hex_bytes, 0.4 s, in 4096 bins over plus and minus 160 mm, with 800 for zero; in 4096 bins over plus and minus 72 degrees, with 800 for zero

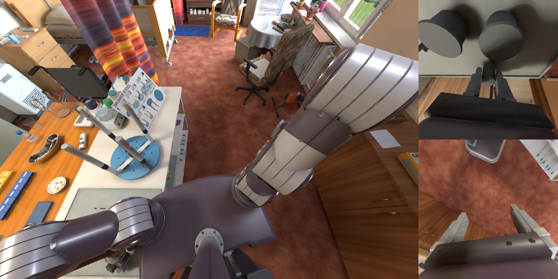R 331 529 300, 0 100 -1, -74 1 67, 94. L -422 886 -190, -17 86 -48, 94 1 -33, 30. Base. Camera 922, 0 87 50, 100 0 0

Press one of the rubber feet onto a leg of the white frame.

8008008008008008000007CC7F97B7800800800A6D800800800
